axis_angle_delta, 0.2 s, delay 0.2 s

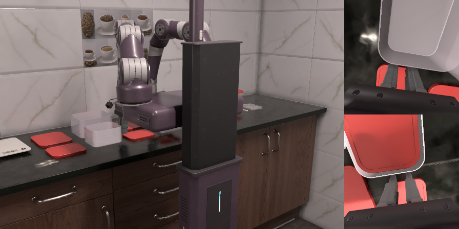R 417 -126 896, 0 -8 -100, -100 0 0, 20. L 418 47 894, 0 9 -100, 100 -1 0, 20. Base. Camera -1079 869 1411, 78 -58 -25, -60 -80 0

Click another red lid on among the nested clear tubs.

right position: 0.1 0.0 -2.0
left position: -0.1 0.0 -1.7; rotation: 0.80 0.61 0.01 0.5
base: 0.0 0.0 0.0
